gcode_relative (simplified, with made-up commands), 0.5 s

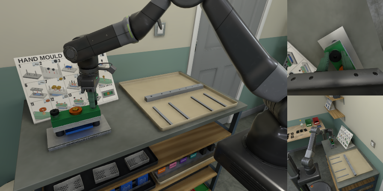R 513 469 133, 0 0 -100, -91 41 0, 30. Base. Camera -113 575 499, 77 -42 -48, -46 -89 3

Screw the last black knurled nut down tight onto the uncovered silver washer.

G91 G1 X-0.6 Y-0.2 Z-0.2 A-0.3 B-0.1 C3.6 S45.2
